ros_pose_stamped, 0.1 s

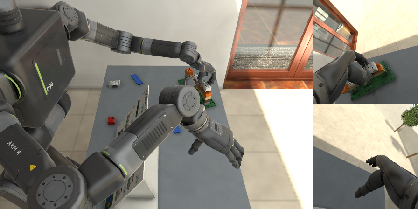R 568 -146 1094, 0 0 -100, 100 0 0, 96, tips 15 -12 123, 21 106 124, 4 106 125, -13 107 122, -28 104 102. L 562 441 873, 0 0 -100, -86 -50 0, 26, tips 15 -29 124, 23 -69 125, 7 -69 125, -9 -41 57, -20 -38 54. Base. Camera 478 -599 1688, -11 72 -69, 99 15 0
right_pose: {position: {x: 0.5676, y: -0.1462, z: 1.0944}, orientation: {x: 0.706, y: 0.708, z: -0.001, w: 0.001}}
right_gripper: {position: 0.0960}
right_thumb: {thumb_x: 0.0149, thumb_y: -0.0121, thumb_z: 0.1231}
right_index: {index_x: 0.0211, index_y: 0.1057, index_z: 0.1242}
right_middle: {middle_x: 0.0040, middle_y: 0.1063, middle_z: 0.1253}
right_ring: {ring_x: -0.0125, ring_y: 0.1067, ring_z: 0.1216}
right_little: {little_x: -0.0282, little_y: 0.1044, little_z: 0.1022}
left_pose: {position: {x: 0.5620, y: 0.4406, z: 0.8730}, orientation: {x: 0.867, y: -0.499, z: 0.000, w: 0.001}}
left_gripper: {position: 0.0258}
left_thumb: {thumb_x: 0.0152, thumb_y: -0.0285, thumb_z: 0.1235}
left_index: {index_x: 0.0235, index_y: -0.0694, index_z: 0.1250}
left_middle: {middle_x: 0.0065, middle_y: -0.0693, middle_z: 0.1247}
left_ring: {ring_x: -0.0093, ring_y: -0.0406, ring_z: 0.0575}
left_little: {little_x: -0.0204, little_y: -0.0380, little_z: 0.0541}
base: {forward: 0.0000, left: 0.0000, turn_left: 0.000}

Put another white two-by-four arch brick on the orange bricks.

right_pose: {position: {x: 0.5673, y: -0.1460, z: 1.0948}, orientation: {x: 0.706, y: 0.708, z: 0.000, w: 0.002}}
right_thumb: {thumb_x: 0.0149, thumb_y: -0.0120, thumb_z: 0.1231}
left_pose: {position: {x: 0.5611, y: 0.4409, z: 0.8740}, orientation: {x: 0.867, y: -0.498, z: 0.000, w: 0.001}}
left_gripper: {position: 0.0110}
left_thumb: {thumb_x: 0.0182, thumb_y: -0.0553, thumb_z: 0.1136}
left_index: {index_x: 0.0221, index_y: -0.0563, index_z: 0.1217}
left_middle: {middle_x: 0.0054, middle_y: -0.0561, middle_z: 0.1192}
left_ring: {ring_x: -0.0095, ring_y: -0.0408, ring_z: 0.0571}
left_little: {little_x: -0.0204, little_y: -0.0386, little_z: 0.0542}
base: {forward: -0.0002, left: -0.0001, turn_left: 0.000}
